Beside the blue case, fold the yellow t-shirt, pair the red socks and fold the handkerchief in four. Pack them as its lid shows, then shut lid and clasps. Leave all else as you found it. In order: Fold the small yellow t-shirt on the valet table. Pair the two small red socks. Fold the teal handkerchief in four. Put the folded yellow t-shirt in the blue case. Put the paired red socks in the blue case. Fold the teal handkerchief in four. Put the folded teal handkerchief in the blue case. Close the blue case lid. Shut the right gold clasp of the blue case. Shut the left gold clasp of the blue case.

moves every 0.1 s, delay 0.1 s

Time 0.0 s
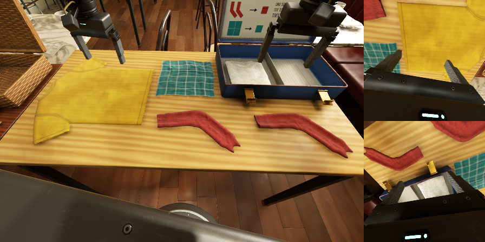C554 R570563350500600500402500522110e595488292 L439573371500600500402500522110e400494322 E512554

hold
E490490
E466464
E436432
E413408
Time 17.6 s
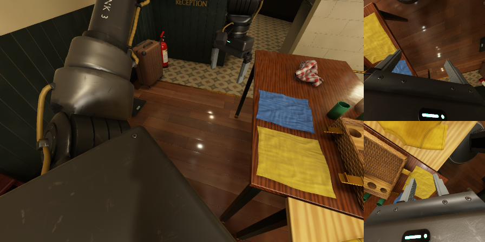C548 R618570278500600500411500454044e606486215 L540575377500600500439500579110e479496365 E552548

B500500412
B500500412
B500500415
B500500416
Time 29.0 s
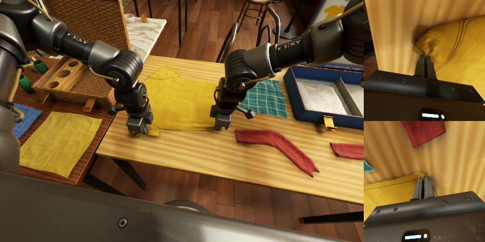C555 R538638341499600501480500402004e581528321 L463638337500600499519501598003e413535344 E510555

R500503501499500500490
hold
hold
hold
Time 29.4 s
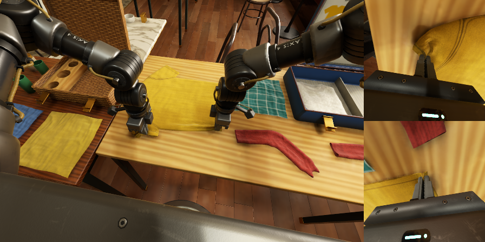C555 R538638341499600500480500402004e581528321 L463638337500600499519501598003e413535344 E510555

hold
R501501502501500500500 L500497503
R501497503501500499500 L501491504501501500500
R501494503 L501487505
R501492502 L501484506
R501491502 L502483507
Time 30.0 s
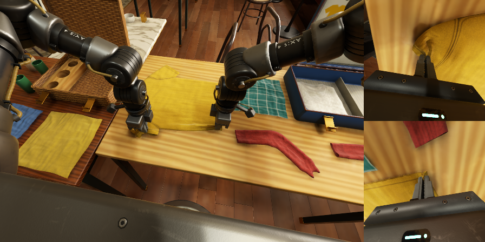C555 R538637342500600501480501402004e580527320 L463635338500600500520500598003e412532343 E510555

R501490503499500501500 L503482509499500500500
R501490503497500501500 L503482511
R501490504496500501500e503499499 L503482513498500500500
R501490505495500501500e503502500 L503482515497500501500
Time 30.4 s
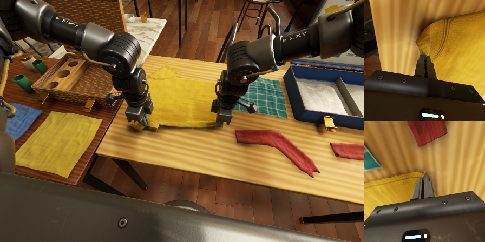C555 R538633343499600499480499402004e581525320 L464627342500600499520501598003e412527342 E510555

R502490506494500501500e502504501 L503482517495500501500
R502491506493500501500 L504483519494500501500
R502492507492500501500 L504485519494500501500
R502492508492500501500 L504486521493500502500
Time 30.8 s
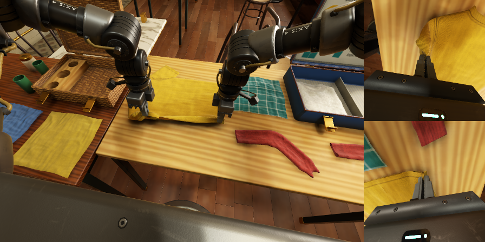C555 R539629345498600491480490402004e582525320 L466620349499600493520507598003e413523341 E510555

R501493508491500502500 L504487522492500502500
R502495508491500502500 L504490522491500502500
R502496508491500502500 L504493521491500502500e527498504
R501497506 L503497514e520497502
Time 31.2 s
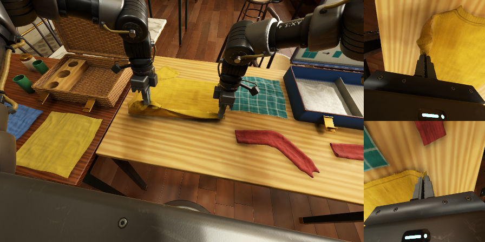C555 R540626348496597478481478404004e579526321 L467615358496598482520519596003e421521342 E510555

R500499502498500500500 Le508499501
L499499499500500500500
hold
R499500500
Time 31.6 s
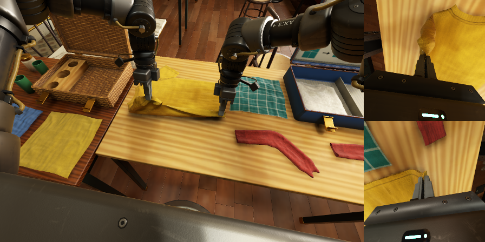C555 R540625350495596473481473406004e576527321 L468614361495597477520524595003e426520343 E510555

R500501500 L501501501
hold
hold
hold
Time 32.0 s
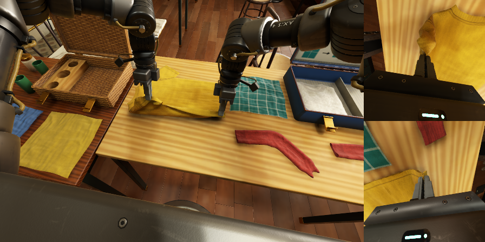C555 R540625350495596473481473406004e576527321 L468614361495597477519524595003e426521343 E510555

hold
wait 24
R500499499 L500500498 B501500499
R499499497 L499500497 B502500499
R499500496 L499500496 B504500500
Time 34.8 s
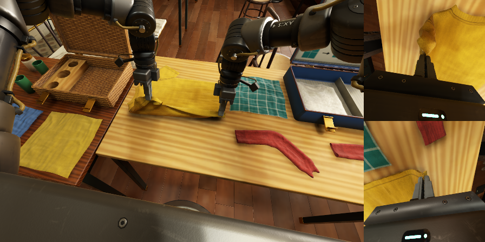C555 R540625350495596473481473406004e576527321 L468614361495597477520524595003e426521343 E510555

R499500495 L499499494 B506500500
R499500493 L498499492 B507500500
R499500491 L498500492 B508500500
R499500490 L498500490 B510500501
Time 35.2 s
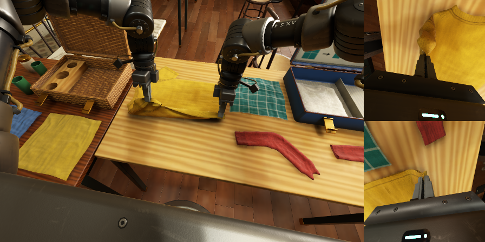C555 R539625348495596474481473406004e577527321 L468614359495597477519524595003e424520342 E510555

R497500489 L498500488 B512500501
R497500488 L498500488 B513500500
R498500486 L498500487 B514500500
R499500485 L498500486499500500500 B514500500
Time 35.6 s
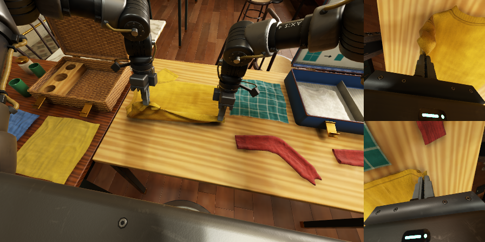C555 R538625343495596474481473406004e580526321 L467614354495597477519524595003e421520342 E510555

R498500484 L498500484 B515500501
R497499484 L497500483 B516500501
R497499484 L497500483 B517500500
R497500484 L497500484e493497497 B517500500
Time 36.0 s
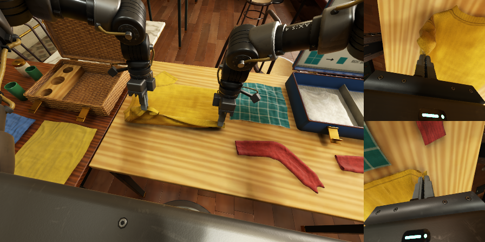C555 R537625337495596474481473406004e583526320 L466614348495597476519524595003e417521341 E510555

R497500482e505497498 L497500483 B517500500
R497500482 L497499482 B517500501
R497500483 L497499483 B517500500
R496500483 L497500484 B516500500
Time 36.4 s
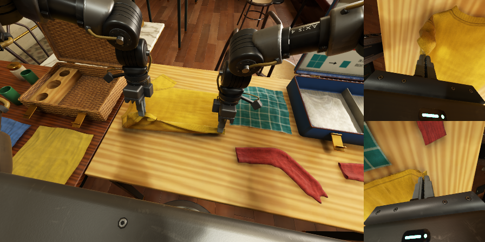C555 R536625330495596474481473406004e585525319 L464614341495597476519524595003e414520340 E510555

R497500484 L497500484 B516500500
R498500484 L498500484 B516500501
R497499485 L497499484 B515500501
R497500486 L497500486 B514500500
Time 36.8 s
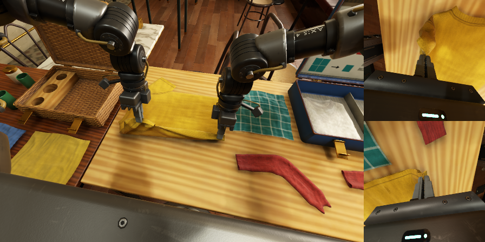C555 R535625323495596474481473406004e587525319 L463614334495597476519524595003e411520339 E510555

R498500487 L497500487 B513500500
R498500487 L498500488 B512500500
R498500489 L499500489 B511500500
R498499490 L499499490 B509500500
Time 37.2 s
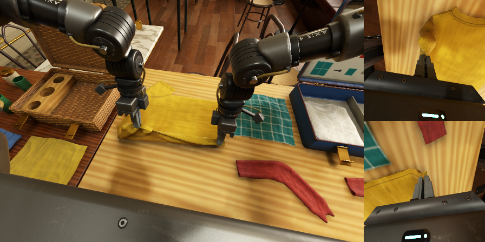C555 R534625317495596474481473406004e588526318 L462614329495597476519524595003e409520339 E510555

R499499492 L499499492 B508500500
R499500493 L499499493 B507500501
R499500494e499496499 L499500495 B505500500
Re499498500 L499500496 B503500500
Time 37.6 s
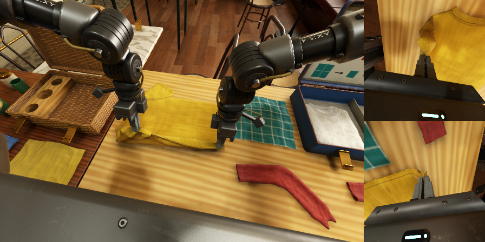C555 R533625314495596474481473406004e589526318 L462614325495597476519524595003e409520339 E510555

R500499498
hold
hold
hold
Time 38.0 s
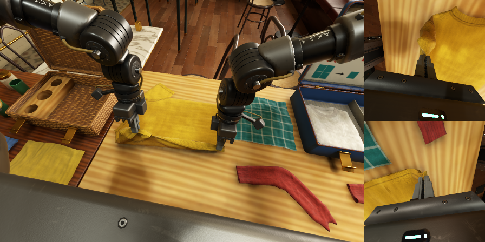C555 R533625313495596473481473406004e588526318 L461614324495597476519524595003e408520339 E510555

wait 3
R500499500499500500500 L501500501499500500500
R501498502496500501500 L503499509496500501500
R503497505492501502500 L505499517492500502500
R503499507490501502500 L506501522490500502500
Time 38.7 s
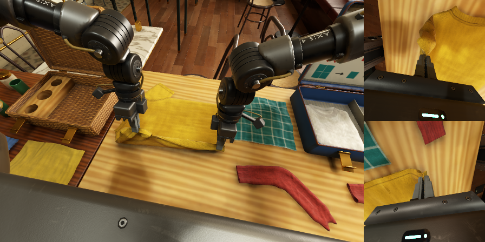C555 R533625313494596472481471406004e589526319 L462614326495596474519527594003e409521339 E510555

R503501508489500502500 L506505522489500502500
R501504507490499502500 L505509521490500502500
R501504507491500502500 L504511521490500502500
R501506505491500502500 L504512520490501502500
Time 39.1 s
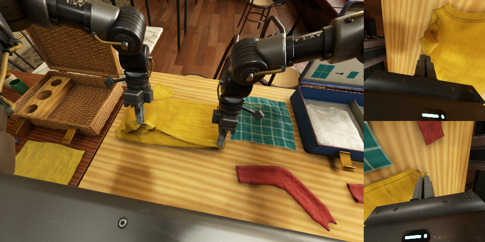C555 R534625316491590458482457412004e588529319 L464615334492591460518541589003e417524342 E510555

R501507504491500502500 L504513520490500502500
R501508504492500502500 L504515518491500502500
R501507503493500501500 L503516516492500502500
R500507501494500501500 L503516514494500502500
